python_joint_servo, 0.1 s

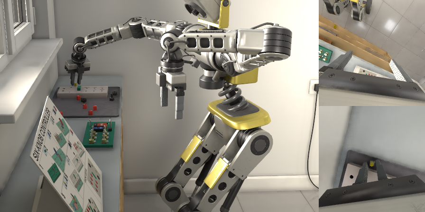R joints 90 72 -112 56 -97 63 67, 436 -667 44, 8 -33 -94, -97 -23 0, 23. L joints -14 112 26 126 114 -85 43, 321 312 223, 0 0 -100, 0 100 0, 110. Torso joints 319. Base. Camera 830 1588 710, -33 -89 -33, -94 34 1
right.servo_j([1.571, 1.248, -1.950, 0.982, -1.685, 1.099, 1.171])
right.gripper.move(0.023)
left.servo_j([-0.250, 1.963, 0.455, 2.198, 1.983, -1.491, 0.750])
left.gripper.move(0.110)
torso.move(0.319)
base.move(0.000, 0.000, 0.000)

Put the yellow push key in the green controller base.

right.servo_j([1.542, 1.234, -1.949, 0.954, -1.668, 1.073, 1.162])
